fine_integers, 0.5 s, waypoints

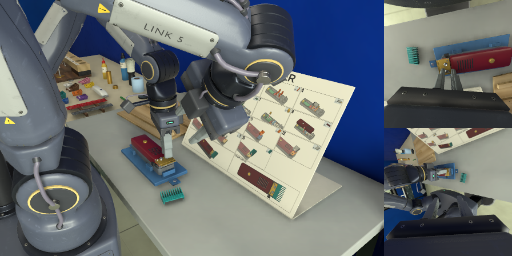R 283 -263 241, 0 71 -71, 0 -71 -71, 46. L 345 -58 68, 1 0 -100, 26 97 0, 14. Base. Camera 17 -665 469, 50 74 -44, 82 -57 -3
28279,-26333,24074,-23545,33,-48,4580,34505,-5811,6790,4140,31071,-10,1363,0,0,0

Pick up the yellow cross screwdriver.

28279,-26306,24091,-23554,32,-53,4580,40123,1422,9745,586,32608,-545,3963,2,-4,4
